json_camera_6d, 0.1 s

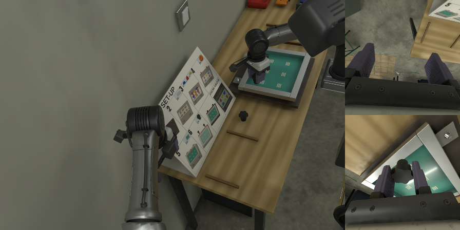R 344 -159 1257, 20 63 75, -50 -59 64, 35. L -26 124 832, 20 63 75, 46 -74 49, 94. Base. Camera 1041, -20 -63 -75
{"right": {"position": [0.344, -0.159, 1.257], "rotation": [-0.842, 0.502, -0.196, -0.499, -0.589, 0.636], "gripper": 0.035}, "left": {"position": [-0.026, 0.124, 0.832], "rotation": [-0.867, -0.248, 0.432, 0.458, -0.739, 0.494], "gripper": 0.094}, "base": [0.000, 0.000, 0.000]}

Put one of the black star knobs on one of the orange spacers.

{"right": {"position": [0.301, -0.188, 1.294], "rotation": [-0.936, 0.349, -0.043, -0.290, -0.695, 0.658], "gripper": 0.026}, "left": {"position": [-0.026, 0.124, 0.832], "rotation": [-0.867, -0.248, 0.433, 0.458, -0.740, 0.494], "gripper": 0.094}, "base": [0.000, 0.000, 0.000]}
